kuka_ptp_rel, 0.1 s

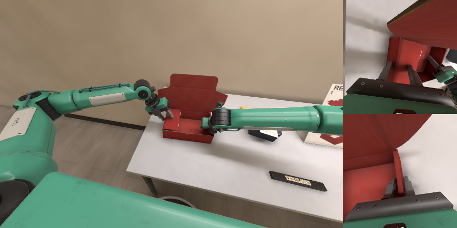R joints 94 34 -112 118 -127 68 -89, 569 -103 21, 48 5 -87, 7 -100 -1, 24. L joints 78 51 -83 116 88 -63 68, 540 127 80, 13 -46 -88, 5 -88 47, 46. Torso joints 509. Base. Camera 131 18 541, 68 15 -72, 21 -98 0

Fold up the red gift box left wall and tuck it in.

R: PTP_REL {A1 -0.06, A2 -0.01, A3 -0.03, A4 -0.06, A5 -0.06, A6 -0.05, A7 0.00}
L: PTP_REL {A1 0.70, A2 -0.97, A3 -0.87, A4 0.54, A5 -3.19, A6 -1.35, A7 2.40}
L: GRIP(42.8)
